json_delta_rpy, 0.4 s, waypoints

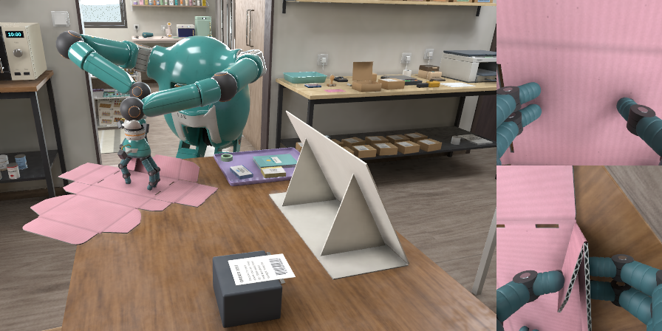R 481 -98 36, 30 -5 -95, -94 18 -31, 16, tips 0 -21 128, 12 12 129, -12 12 129. L 606 -14 18, 2 1 -100, -18 -98 -2, 72, tips 0 45 144, 12 -44 146, -12 -45 146. Base. Camera 1648 544 545, -91 -18 -38, -20 98 2

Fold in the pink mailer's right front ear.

{"right": {"position": {"x": 2.1, "y": -0.1, "z": -1.0}, "rotation": {"roll": 0.0, "pitch": 0.1, "yaw": 0.0}, "grip": 0.00, "thumb": {"thumb_x": 0.0, "thumb_y": 15.5, "thumb_z": -6.3}, "index": {"index_x": 0.0, "index_y": -14.7, "index_z": -6.7}, "middle": {"middle_x": 0.0, "middle_y": -15.2, "middle_z": -7.1}}, "left": {"position": {"x": -2.5, "y": 2.8, "z": -21.0}, "rotation": {"roll": 0.4, "pitch": 0.6, "yaw": 0.3}, "grip": 0.56, "thumb": {"thumb_x": 0.0, "thumb_y": -0.8, "thumb_z": 1.3}, "index": {"index_x": 0.0, "index_y": 1.4, "index_z": 0.8}, "middle": {"middle_x": 0.0, "middle_y": 1.3, "middle_z": 1.0}}, "base": {"forward": 0.2, "left": 0.0, "turn_left": 0.0}}
